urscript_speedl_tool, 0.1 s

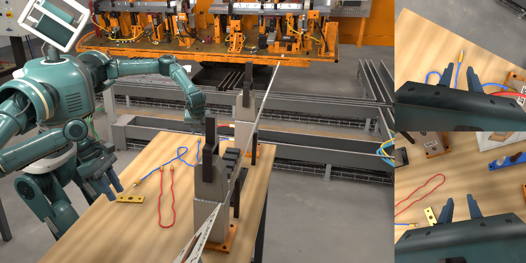R -242 586 844, 43 89 -13, -30 0 -95, 32. L -5 669 1420, 3 89 46, 100 0 -7, 32. Base. Camera 739, -1 43 90, 100 2 0

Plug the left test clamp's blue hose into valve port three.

speedl(in_tool([0.000, 0.000, 0.000, 0.00, 0.00, 0.00]), a=5) # right
rq_move(181) # right
speedl(in_tool([0.005, 0.006, 0.083, -0.04, 0.00, 0.07]), a=5) # left
rq_move(181) # left
set_base([0.000, 0.000, 0.00])
